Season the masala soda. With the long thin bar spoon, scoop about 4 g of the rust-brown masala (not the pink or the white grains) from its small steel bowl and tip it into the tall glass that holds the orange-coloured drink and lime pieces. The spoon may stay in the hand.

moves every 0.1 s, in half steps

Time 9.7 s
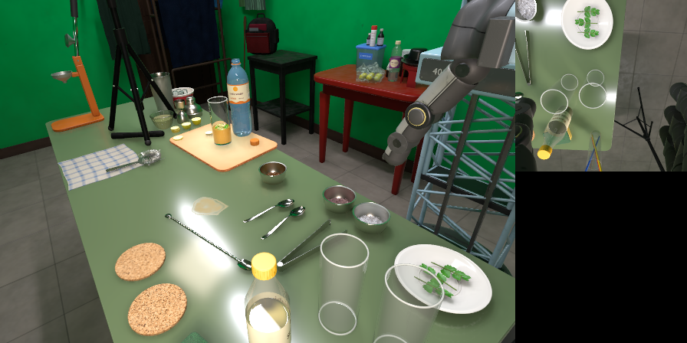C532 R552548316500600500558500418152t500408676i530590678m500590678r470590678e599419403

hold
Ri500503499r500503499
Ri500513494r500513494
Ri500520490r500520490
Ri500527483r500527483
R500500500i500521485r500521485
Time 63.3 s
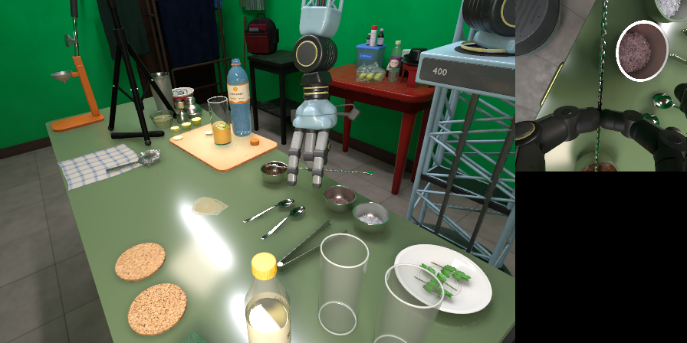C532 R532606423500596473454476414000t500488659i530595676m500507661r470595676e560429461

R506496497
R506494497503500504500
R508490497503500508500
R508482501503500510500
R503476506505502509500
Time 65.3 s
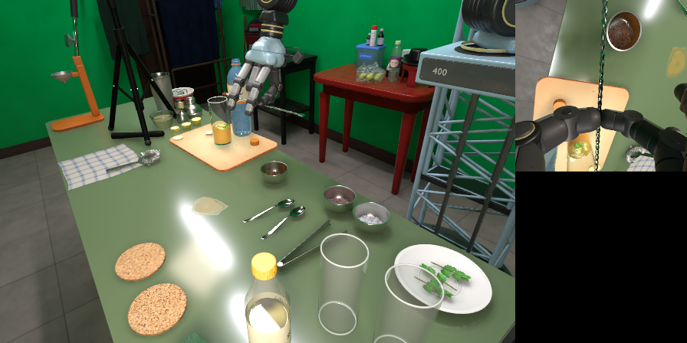C532 R497576468480597485442476422000t500488659i530595676m500507661r470595676e578415462

R464500544500506498500
R476500530500504500500
R485500520
R493500509
hold
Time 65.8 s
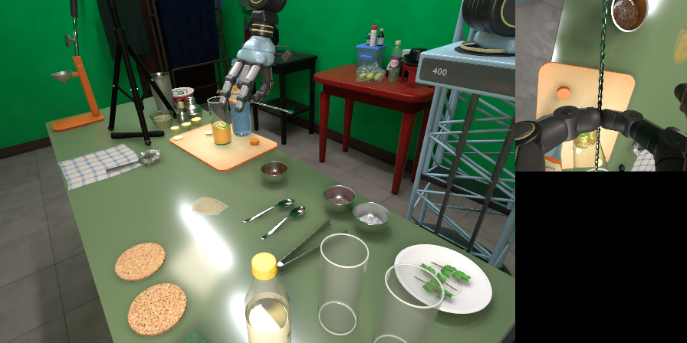C532 R492576474480597485440476424000t500488659i530595676m500507661r470595676e575417464

hold
R500500498
hold
hold
hold
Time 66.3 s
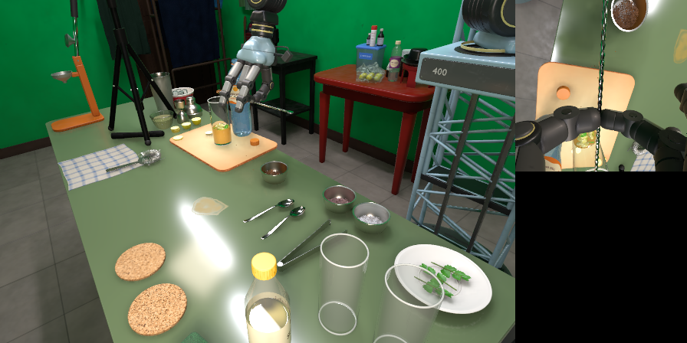C532 R492576474480597485440476424000t500488659i530595676m500507661r470595676e574417464

hold
hold
hold
hold
hold
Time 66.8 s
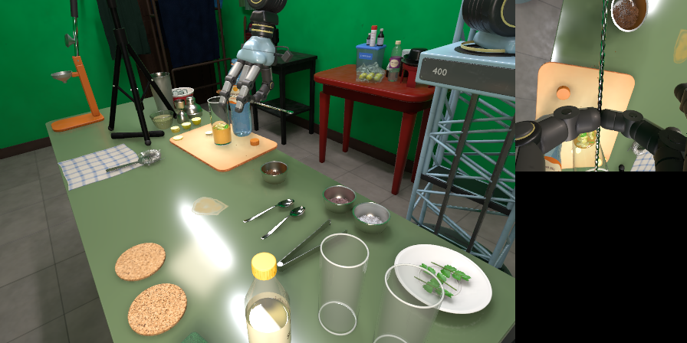C532 R492576474480597485440476424000t500488659i530595676m500507661r470595676e574417464

hold
R495490497493506495500
R491480491486512488500
R478468487476518477500
R467458483467526468500
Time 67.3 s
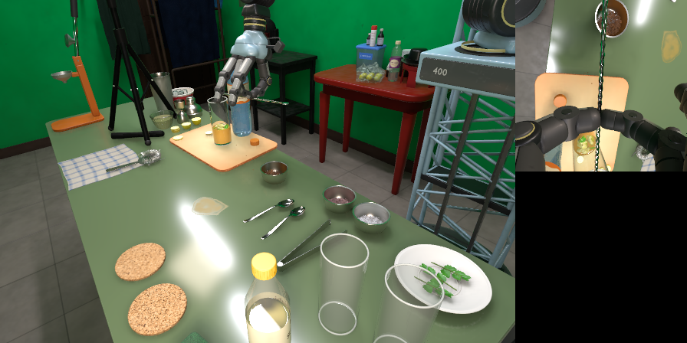C532 R490571472489596475430475433000t500488659i530595676m500507661r470595676e573418464

R456450486460532463500
R450448491456536464500
R445450500455538470500
R444454506454542474500
R445458514454544478500
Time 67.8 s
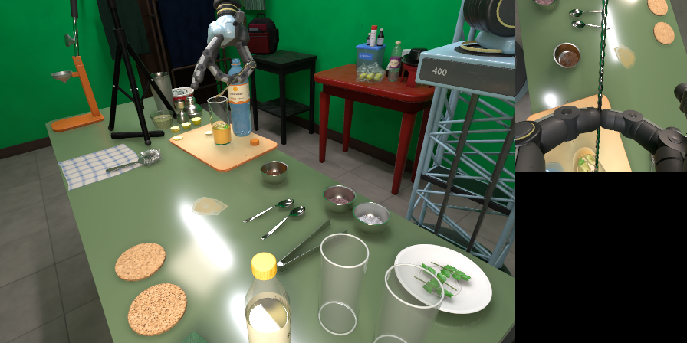C532 R477558470499582442407479471000t500488659i530595676m500507661r470595676e562428473

R446464518457540482500e468542555
R458474516466532487500e476534542
R473484512477522491500
R490484501487510496500
R506480489494500499500
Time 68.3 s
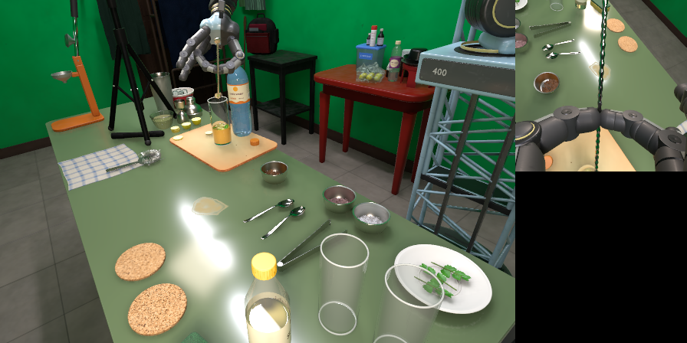C532 R469552472493568427401484494000t500488659i530595676m500507661r470595676e557435482

R531478465498486500500
R559478447498474500500
R591492432498458500500
R611510427498444498500
R614528435497436496500
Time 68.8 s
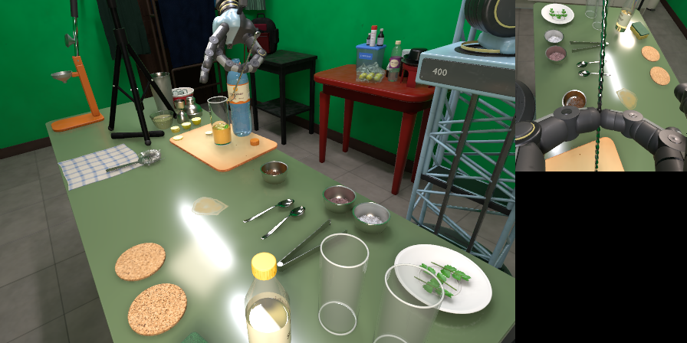C532 R490550457518567428409483462000t500488659i530595676m500507661r470595676e561430477

R603540447497432496500
R593550460497430496500
R584556468499430496500e460532461
R577558473499430494500
R571558474499430494500
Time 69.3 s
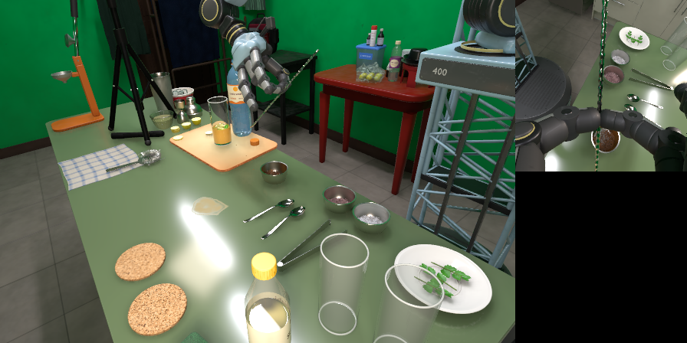C532 R513563448558564450446484417000t500488659i530595676m500507661r470595676e554435469

R563558475499432496500
R557556474500436498500
R550552468500448498500
R543548465502458498500
R532534473502472500500
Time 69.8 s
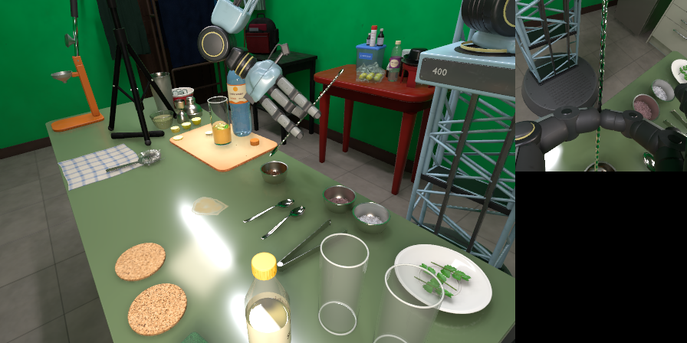C532 R527576441576562481489484402000t500488659i530595676m500507661r470595676e547442458

R521522479500484500500
R511510490500492502500t500510495m500477480
hold
R500498500500500500500
hold
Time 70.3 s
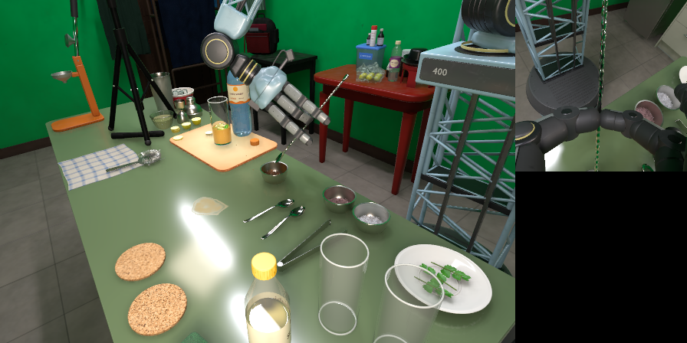C532 R529578439577562485494484401000t500488659i530595676m500507661r470595676e546443454

hold
hold
hold
hold
R500524498504496499500
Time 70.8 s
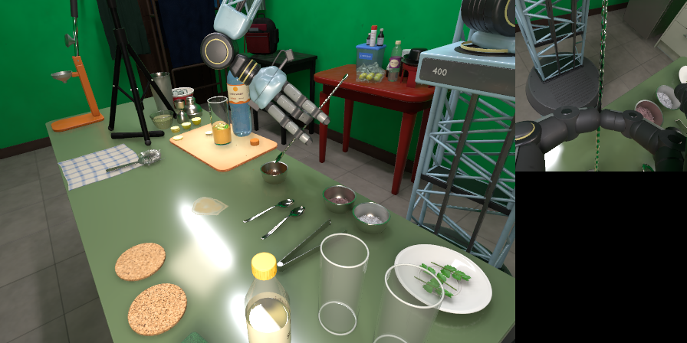C532 R529578439577562485494484401000t500488659i530595676m500507661r470595676e546443455

R502546498508492497500
R499558496
R496552499502498502500
R502544502498500514500e499502494
R510536503496500529500
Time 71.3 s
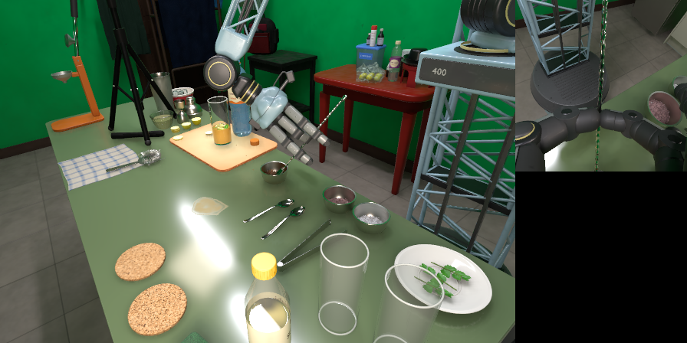C532 R529592439575566490498487401000t500488659i530595676m500507660r470595676e541451452

R512530500495500535500
R508526501495500535500
R502526502496500531500
R504524501496500529500
R512524502497500533500
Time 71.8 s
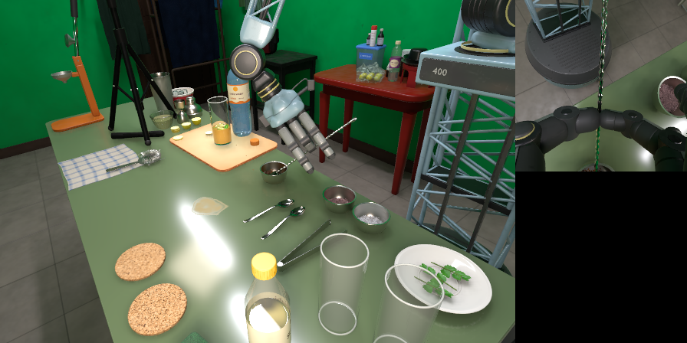C532 R531600439553584487502483401000t500488659i530595676m500507660r470595676e548441453

R523526505495500537500
R529526502494500539500
R527526502494500539500
R519524505495500537500
R513518504496500531500
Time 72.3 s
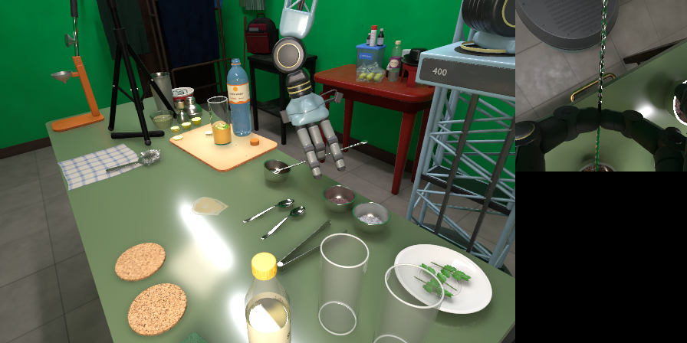C532 R536607440523596483508481402000t500488659i530595676m500507660r470595676e557432460

R504508501499500518500
R498500498
R493496497
R492496499498500500500
R496494501499500504500
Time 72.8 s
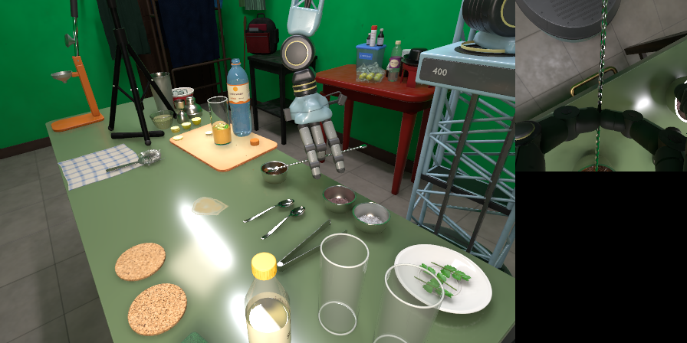C532 R535607440517597482510480402000t500488659i530595676m500507660r470595676e559430462

R502494500499500508500
R506494499499500508500
R506494501
R507494503499500506500
R508490503499500508500
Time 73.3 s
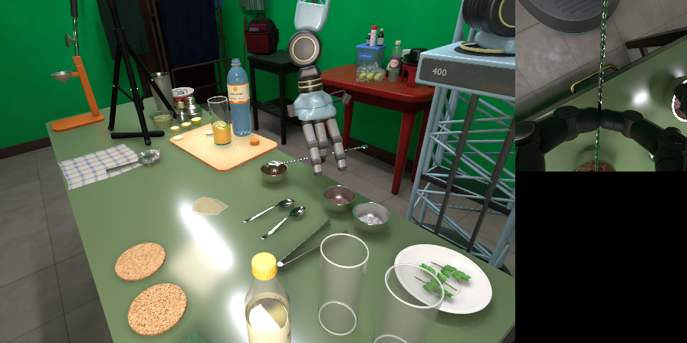C532 R536605440511598482511481403000t500488659i530595676m500507660r470595676e561428464

R509482505497502510500
R501474508497506510500
R490464514499510510500
R478456517499514510500
R465450525499518508500
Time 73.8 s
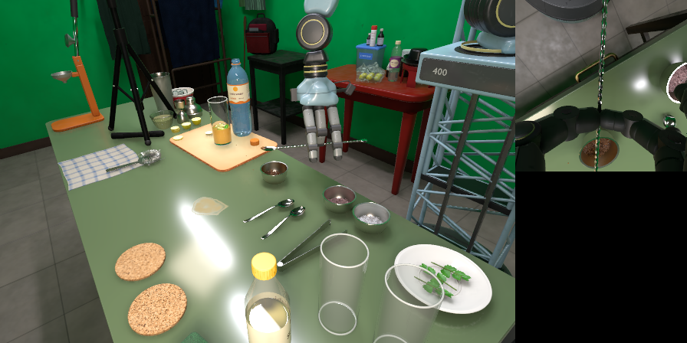C532 R533597443501598481505481402000t500488659i530595676m500507660r470595676e570421469

R456448533499524506500
R451448537501528506500
R449448540501530506500e540474486
R447450540501530508500e536476485
R446452542501530508500e531480487
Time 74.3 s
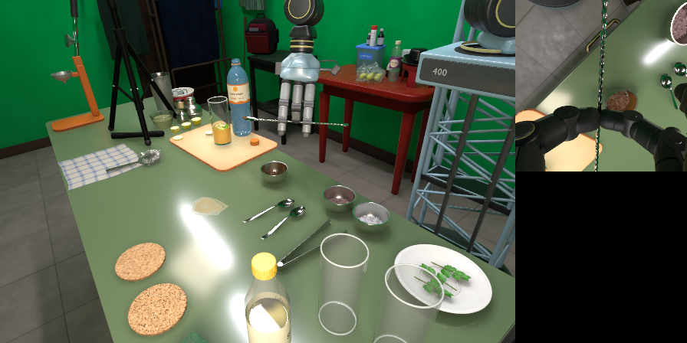C532 R520583453490598482481480404000t500488659i530595676m500507660r470595676e581414468

R442458543503532506500e521488491
R440464545503532504500e509494491
R438474545500530502500e497502490
R438484545500530502500
R438494543500530500500
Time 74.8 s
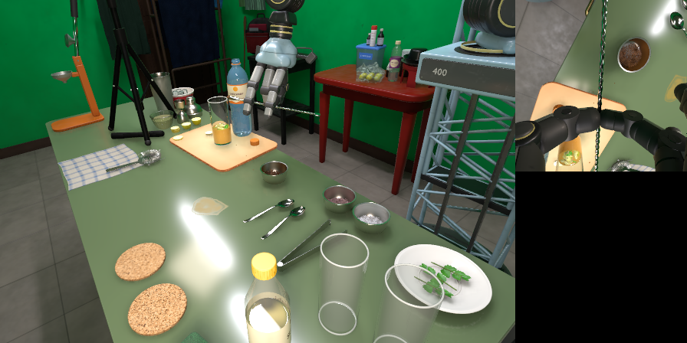C532 R505576465484598486455480413000t500488659i530595676m500507660r470595676e582413466

R438496543500528498500
R445500538500524498500
R454500533500520500500
R469500523500514500500
R480500515500508500500
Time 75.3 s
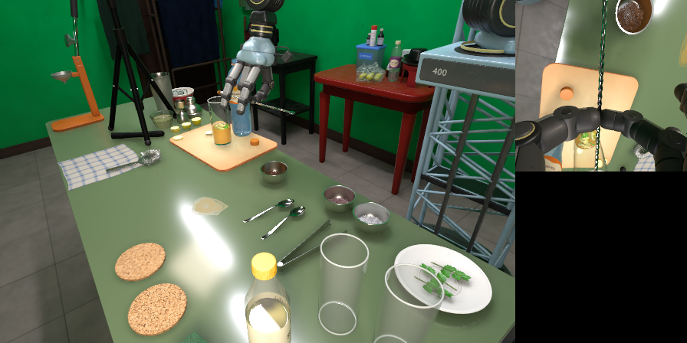C532 R493576474483598489440481423000t500488659i530595676m500507660r470595676e575417465

R491500505500504500500
hold
hold
hold
hold
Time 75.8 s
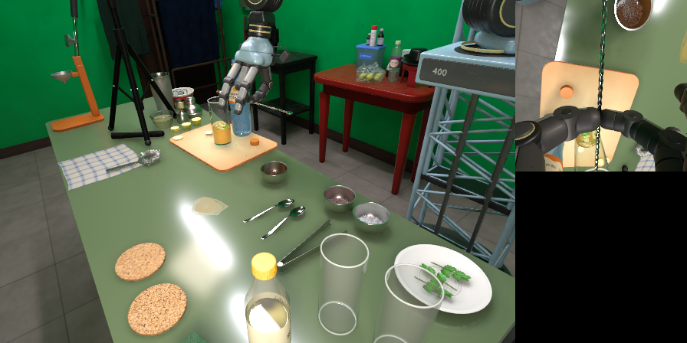C532 R492576474483598489439481423000t500488659i530595676m500507660r470595676e574418465

R495492497495504495500
R491480491488510488500
R480466485476518477500
R471456482465526469500
R461450483459532466500
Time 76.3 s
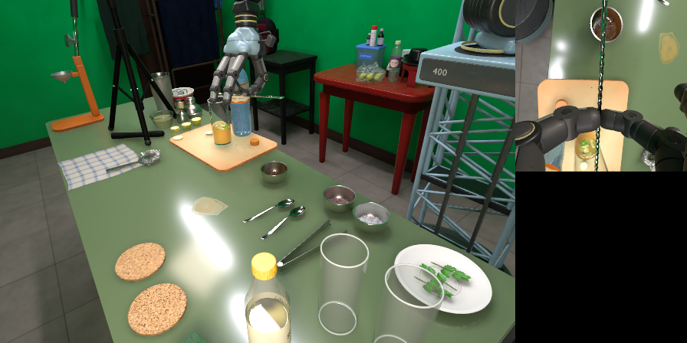C532 R488568470497596472425479437000t500488659i530595676m500507660r470595676e571420467

R454448490457536466500
R447448498453540468500
R442452504452542473500
R443458514454542478500
R448464518457540482500
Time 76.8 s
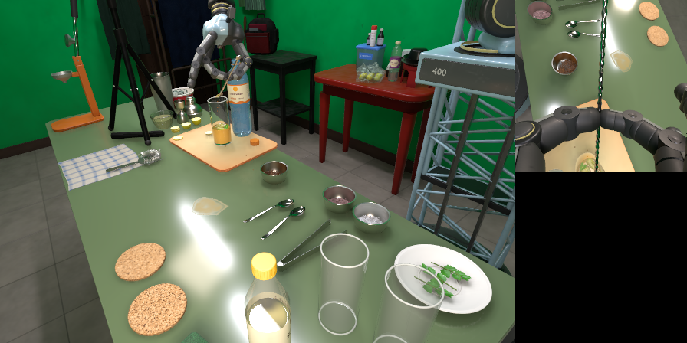C532 R474556470502578438404483476000t500488659i530595676m500507660r470595676e560431480

R460474516466532487500
R472482514477522491500
R488484502487512496500
R504480487494502499500
R528478472498486500500
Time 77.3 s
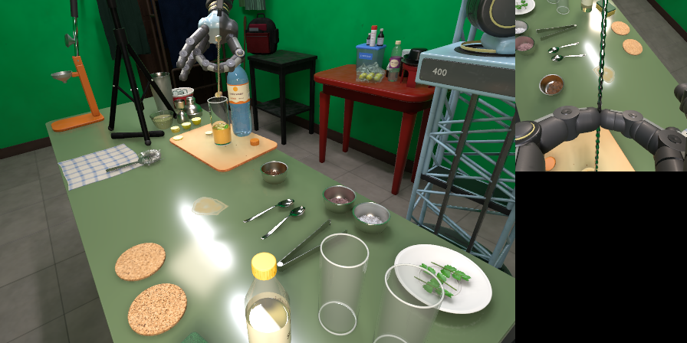C532 R470550470498568427401486490000t500488659i530595676m500507660r470595676e558435487

R551478460500472500500
R580488450500456500500e508484473
R599500445498444498500e502490469
R604514449497436496500
R597522462497432496500
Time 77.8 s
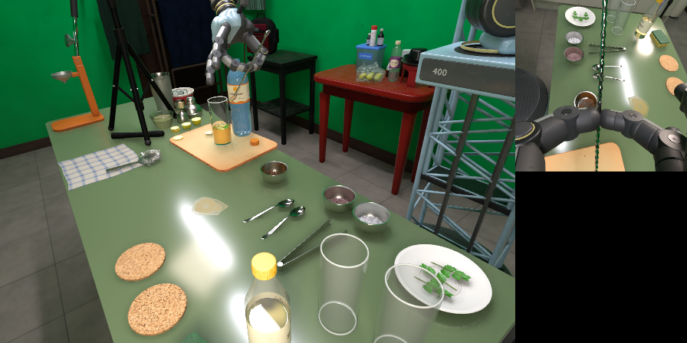C532 R493550458530567433415486449000t500488659i530595676m500507660r470595676e560431481

R587530473499430496500
R574536483499432496500
R563540489499432496500
R558542494501432496500
R552542495501430496500
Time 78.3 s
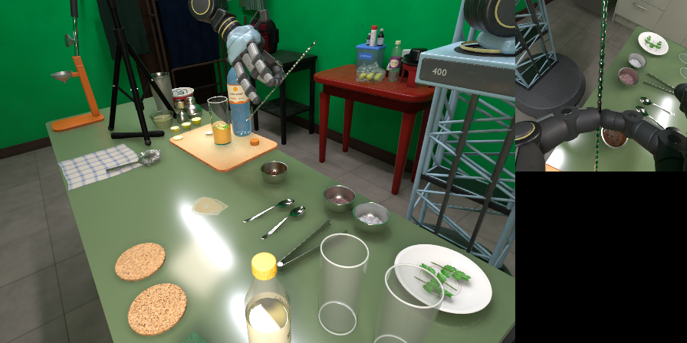C532 R512559455565566461459487410000t500488659i530595676m500507660r470595676e554436475

R546542495501430496500
R538542497499432496500
R532542495500432498500
R529544492502434498500
R526542486502436498500
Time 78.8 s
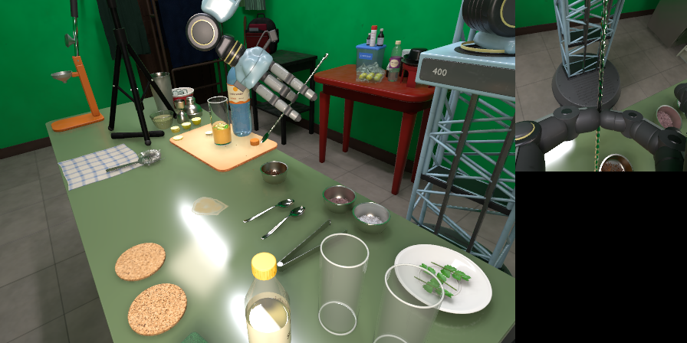C532 R521570455577563504516487402000t500488659i530595676m500507660r470595676e548442463

R525544478502444498500
R522540473500454500500
R519530475500468502500
R514520482500480502500
R507510493500490500500
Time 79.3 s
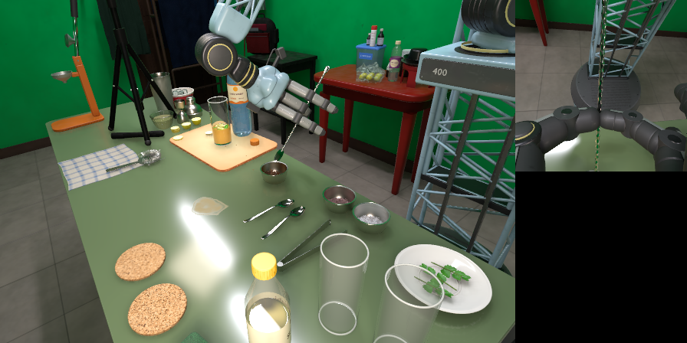C532 R526578450572563528545487412000t500488659i530595676m500507660r470595676e546444452

hold
R500500500
hold
hold
hold
